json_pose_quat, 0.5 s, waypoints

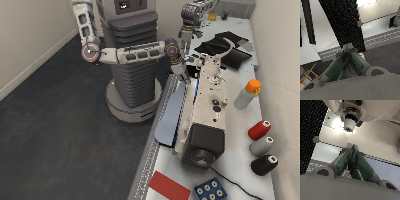R 596 104 825, 34 33 -88, 71 -71 1, 1. L 427 204 897, 3 3 -100, 70 -71 1, 0. Camera 1103 -406 1490, -56 30 -77, 47 88 0
{"right": {"position": [0.596, 0.104, 0.825], "rotation": [0.090, -0.895, -0.373, -0.226], "gripper": 0.001}, "left": {"position": [0.427, 0.204, 0.897], "rotation": [0.006, -0.925, -0.380, -0.021], "gripper": 0.000}}

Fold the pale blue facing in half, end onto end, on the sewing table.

{"right": {"position": [0.659, 0.032, 0.887], "rotation": [0.096, -0.891, -0.372, -0.240], "gripper": 0.000}, "left": {"position": [0.502, 0.135, 0.896], "rotation": [-0.032, -0.924, -0.381, -0.033]}}
